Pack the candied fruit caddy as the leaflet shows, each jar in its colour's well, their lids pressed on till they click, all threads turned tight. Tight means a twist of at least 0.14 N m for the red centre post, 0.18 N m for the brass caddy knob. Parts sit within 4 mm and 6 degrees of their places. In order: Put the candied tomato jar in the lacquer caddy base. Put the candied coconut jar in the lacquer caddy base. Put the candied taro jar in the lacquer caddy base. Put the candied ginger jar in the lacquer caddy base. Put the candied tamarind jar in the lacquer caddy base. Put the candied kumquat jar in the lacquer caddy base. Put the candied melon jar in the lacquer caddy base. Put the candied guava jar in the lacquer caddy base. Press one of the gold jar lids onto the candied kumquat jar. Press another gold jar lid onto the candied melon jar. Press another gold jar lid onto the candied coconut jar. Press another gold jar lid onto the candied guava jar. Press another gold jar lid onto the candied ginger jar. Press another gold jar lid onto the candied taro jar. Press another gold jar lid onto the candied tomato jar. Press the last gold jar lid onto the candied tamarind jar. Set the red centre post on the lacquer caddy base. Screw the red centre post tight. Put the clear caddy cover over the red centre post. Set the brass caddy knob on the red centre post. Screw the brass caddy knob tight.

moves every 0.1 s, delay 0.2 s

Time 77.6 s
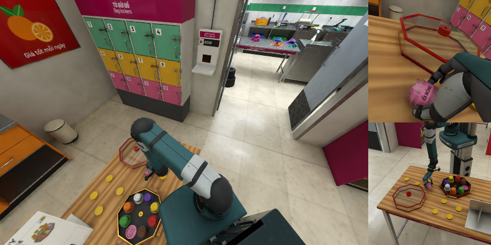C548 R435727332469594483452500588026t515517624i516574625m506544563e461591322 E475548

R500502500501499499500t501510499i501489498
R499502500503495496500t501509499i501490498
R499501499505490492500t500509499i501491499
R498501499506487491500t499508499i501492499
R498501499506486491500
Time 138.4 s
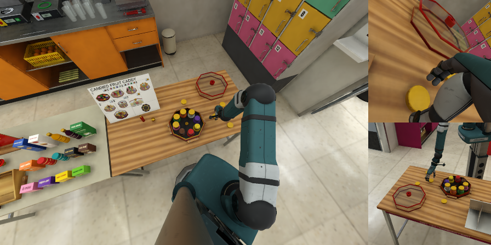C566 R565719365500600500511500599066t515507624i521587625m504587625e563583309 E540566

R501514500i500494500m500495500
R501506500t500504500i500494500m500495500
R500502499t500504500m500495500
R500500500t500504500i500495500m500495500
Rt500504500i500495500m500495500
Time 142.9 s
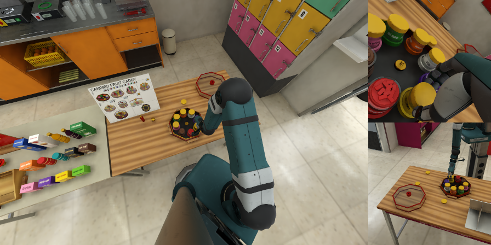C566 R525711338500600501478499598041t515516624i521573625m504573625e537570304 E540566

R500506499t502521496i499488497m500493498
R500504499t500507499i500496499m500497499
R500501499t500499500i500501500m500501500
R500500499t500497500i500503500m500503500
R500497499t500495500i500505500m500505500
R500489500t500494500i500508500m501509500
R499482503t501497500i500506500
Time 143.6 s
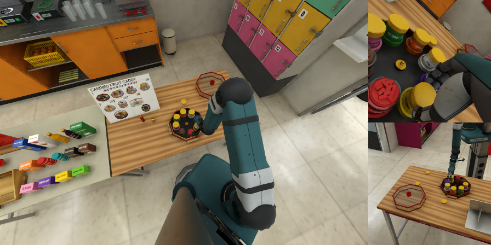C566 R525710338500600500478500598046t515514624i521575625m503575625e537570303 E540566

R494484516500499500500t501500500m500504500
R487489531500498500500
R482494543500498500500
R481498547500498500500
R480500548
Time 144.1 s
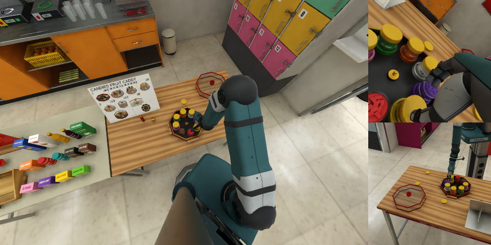C566 R522704345500600500477500597057t515511624i521583625m504583625e536565301 E540566

R480500548500499500500
R480499549501498500500
R480499549
R480499548
R480500548501499500500
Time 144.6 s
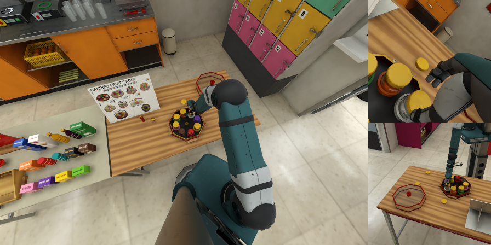C566 R511703370500600499474501597057t515511624i521583625m504583625e533573304 E540566

R480503548501499500500
R482509545
R487523533
R492535519501499500500
R497535508
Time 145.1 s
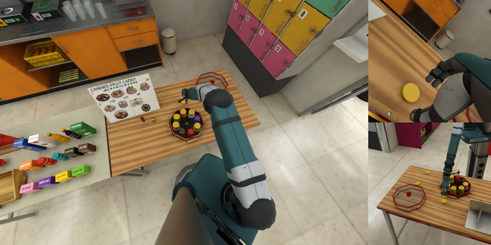C566 R501705395500600499472501596057t515511624i521583625m504583625e530590309 E540566

R499526502
R501514500
hold
hold
R500500499
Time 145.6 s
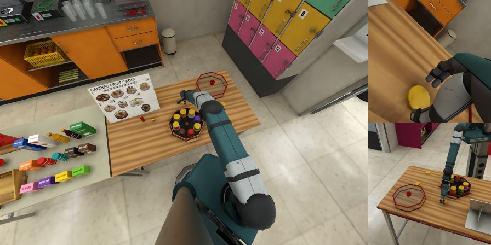C566 R499719401500600500471501596057t515511624i521583625m504583625e529608310 E540566

R500501500t500506500i500495500m500496500
R500508501
R501514501500501500500t500505500i500495500m500495500
R501513501t500504500i500495500m500496500
Rt500504500i500495500m500496500
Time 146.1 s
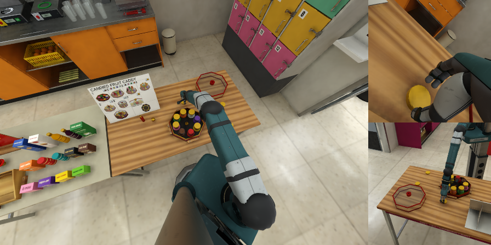C566 R499720401500600500471500596049t515515624i521579625m504580625e529610310 E540566

R500502500t500499500i500501500m500496500
Rm500496500
R500501499500500500500t500506500i499496500m500499500
Rt501517498i499489499m500498500
Rt502526494i499484497m501495498
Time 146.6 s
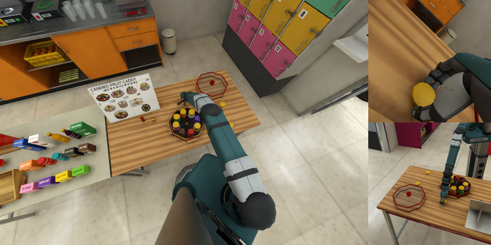C566 R499724401500600500472500596046t515515624i521577625m504575625e530614310 E540566

Rt502527494i500483497m501492498
R500499500t502527493i500481496m501490498
R500497500
R500490500
R501481499i498482496
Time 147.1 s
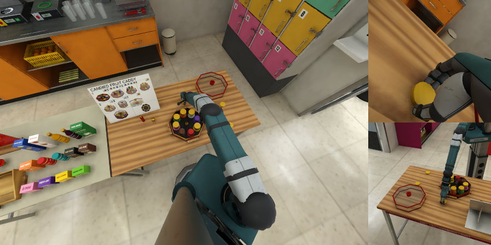C566 R499724401500600500472500596041t515519624i522575625m504575625e529614310 E540566

R503468496
R505459492
R510458483500501500500
R515463473
R520474465499502500500
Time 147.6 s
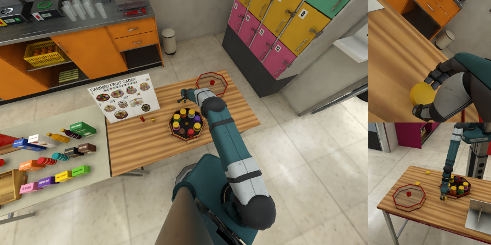C566 R500711399500600501472499596041t515519624i521575625m504575625e530599310 E540566

R524485459499502500500
R525494456499502500500
R526498455499502500500
R526501455499503500500
R526502456499503500500
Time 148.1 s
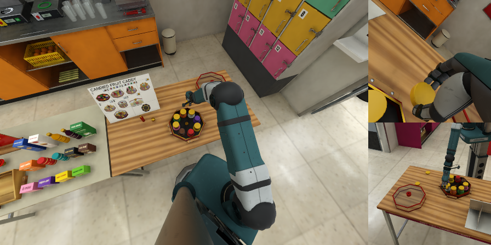C566 R510699381500600501475499597041t515519624i521575625m504575625e534575305 E540566

R526504457499503500500
R523506461499503500500
R516511473
R509513486
R504510494
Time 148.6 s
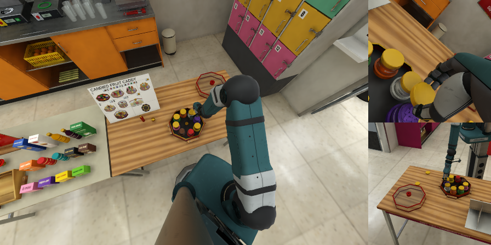C566 R523701358500600501481499598041t515519624i521575625m504575625e539565301 E540566

R502504498499500500500
hold
R500499500500500500500
R500500501
R500504501
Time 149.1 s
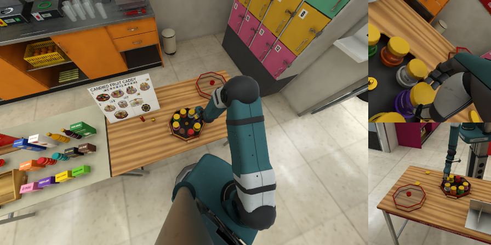C566 R526704354500600500482500598041t515519624i521575625m504575625e540567302 E540566

R501508501
R501510500
R500510500
R500509500
R500508500
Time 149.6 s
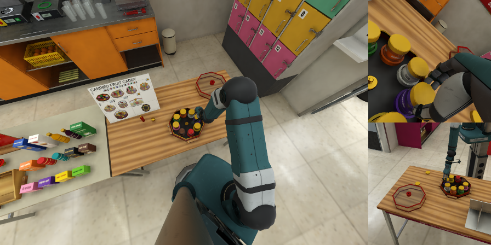C566 R526707355500600500482500598041t515519624i521575625m504575625e539570304 E540566

R500508499
R500510499
hold
hold
hold
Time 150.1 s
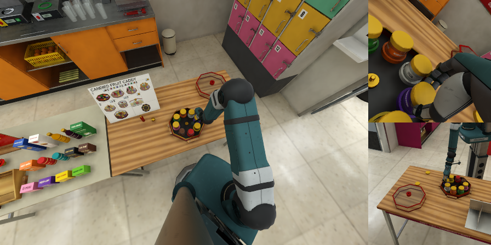C566 R526710355500600501482499598041t515518624i521575625m504574625e539573306 E540566

R501505499t501514498i500491499m500496499
R501502499t500501500i500500501m500499500
R500500499t500498500i500502500m500502500
R500498499t500496500i500504500m500504500
R500490499t500493500i499507499m500507500
R503483499500501500500m500507500
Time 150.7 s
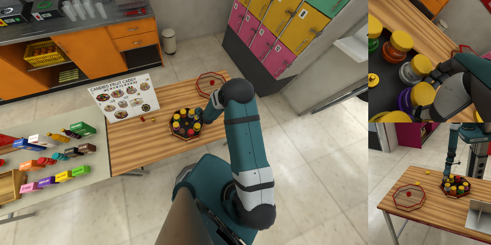C566 R526710355500600500482500598046t516516624i522577626m504576625e539572305 E540566

R516484498500504500500t500497500i500503500m500503500
R532489496500507500500t499500500
R544494494500509500500t500501500i500499500
R549498493500511500500
R551500493500512500500
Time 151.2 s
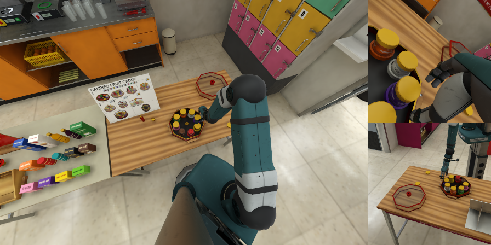C566 R535703354500600500489500599057t515510625i522583625m504582625e544566302 E540566

R553500493500512500500
R553500493500512499500
R553500492500512499500
R553500492500512499500
R553502492500512500500
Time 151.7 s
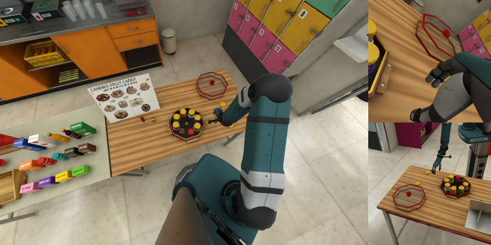C566 R561703350500600501510500599056t515511625i521582625m504582625e559565302 E540566

R553507492499512500500
R550514493499511499500
R541524494500509499500
R530532495500506499500
R517531497500503499500
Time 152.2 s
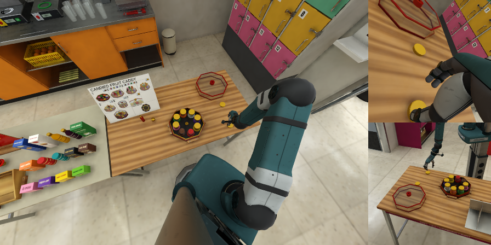C566 R587707347500600500531500595056t515511625i521582625m504582625e575567300 E540566

R508523498
R503512498
R501504499
hold
hold
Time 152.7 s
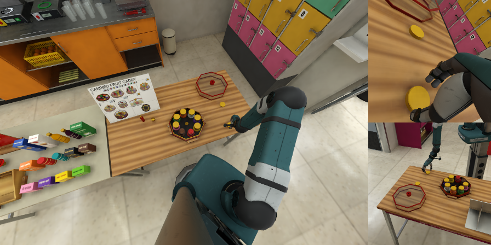C566 R593719345500600500535500594056t515511625i521582625m504582625e582579304 E540566

R501508500500501500500t500505500i500495500m500495500
R502515500
R501513500t500505500i500495500m500495500
Rt500504500i500495500m500495500
R500501500t500499500
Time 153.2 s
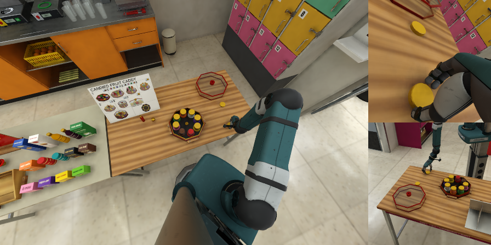C566 R594723345500600500535500594048t515515625i521578625m504578625e582583305 E540566

Rt499500500i500500501m500501500
Rt500511498i500495499m500499499
Rt501522496i500489498m500495499
R500499499t502527494i499484496m500491498
R500497499
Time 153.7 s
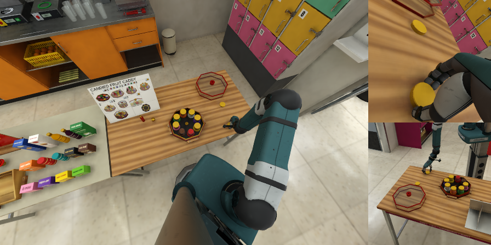C566 R594724346500600500535500594044t515517624i521575625m504576625e582584305 E540566

R500489500t503526494i499482496m501489498
R499479500
R494465499500499500500
R487457497500498500500
R476457495500495500500
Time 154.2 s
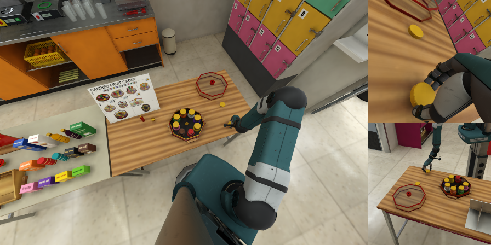C566 R593717345500600500535500594041t515518624i522574625m504574625e582580304 E540566

R465465492500493500500
R455478490500490500500
R448489489499489500500
R445496488499488501500
R445499488500487501500
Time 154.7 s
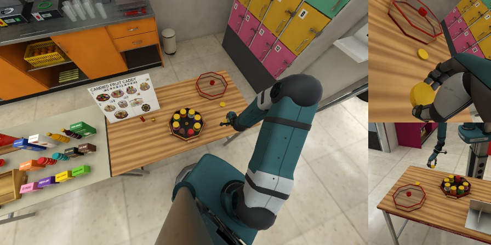C566 R577700341501600501523499597041t515518624i522574625m504574625e572561298 E540566

R444501488500486500500
R444501489500486500500
R444500489500486501500
R444500488500486501500
R443500487500485501500
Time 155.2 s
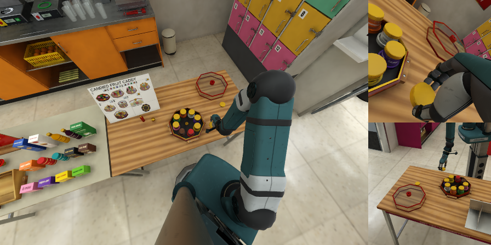C566 R549699335501600500499500600041t515518624i522574625m504574625e555559298 E540566

R443501487500485500500
R445503488500485500500
R449506489500487501500
R462511491499491501500
R478513495499495501500
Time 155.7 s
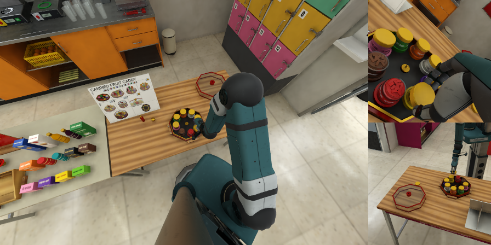C566 R521700328501600501472500596041t515518624i522574625m504574625e536559296 E540566

R490509498500497500500
hold
hold
R499500499
hold
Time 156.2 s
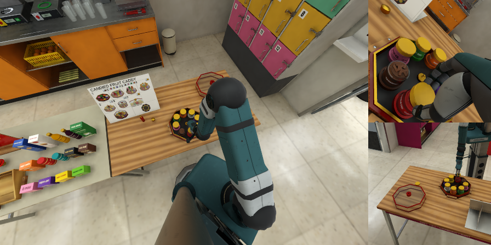C566 R513704326500600500465500594041t515518624i522574625m504574625e528563297 E540566

hold
R501505501
R501509501500501501500
R500511501
R500510501500500500500
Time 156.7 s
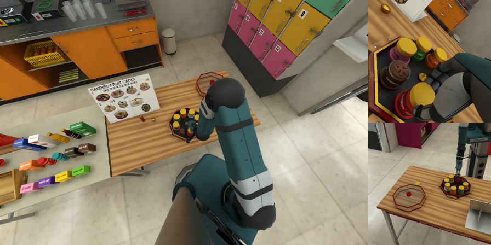C566 R513706327500600500465500594041t515518624i522574625m504574625e528564297 E540566

R500509500
R500508500
R500508499
R501510499
R500509500
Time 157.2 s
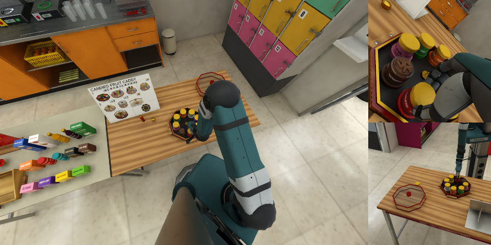C566 R512710327500600500465500594041t515517624i522574625m504574625e527569300 E540566

hold
hold
R500504499t501521496i499488498m500494499
R500501499t500507499i500496499m500498499
R500500499t500499500i500501500m500501500
R501497500t500497500i500503500m500503500
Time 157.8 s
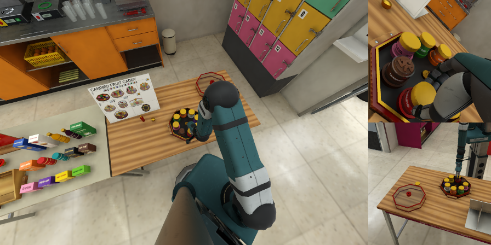C566 R512710327500600500465499594042t516517624i522574625m504574625e527570300 E540566

R502490501t500495500i500505500m500505500
R505483504500502500500t500489500i500513500m501514500
R516482515500506500500i499510500m501511500
R529486527500509500500t499495500
R537492534500511500500t499500500m500501500
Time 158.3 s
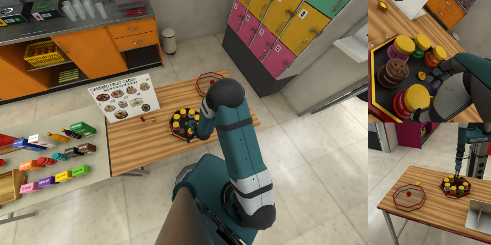C566 R514705328500600500467500595061t516508625i522584625m504584625e528566298 E540566

R540496537500512500500
R541498537500511500500
R542499537500510499500
R542500537500510500500
R542500537501510500500
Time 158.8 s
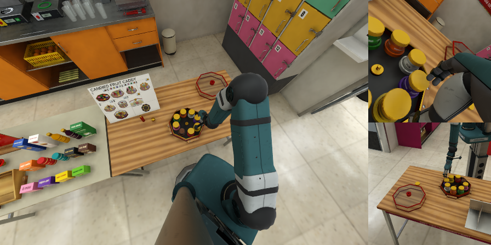C566 R533702347500600500487500599066t515506625i521587625m504587625e542563300 E540566

R542500537501509500500
R542499537500508499500
R542499536500508499500
R541500536501508500500
R541500536501507500500
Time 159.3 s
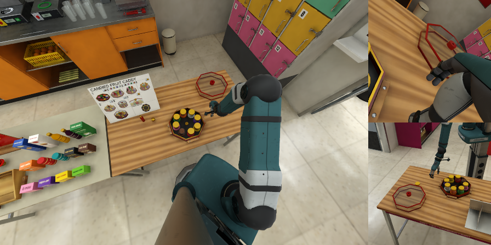C566 R554702367500600499504501600066t515506625i521587625m504587625e555568304 E540566

R541501536501506499500
R540507536500506500500
R538514534500506500500
R532525528501505500500
R524533521
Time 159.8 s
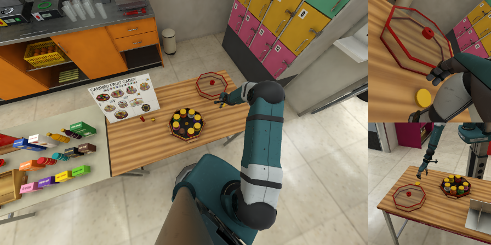C566 R575704386499600499516501599066t515506625i521587625m504587625e565577307 E540566

R514533511501501499500
R506526504
R501514500
R500505500
hold
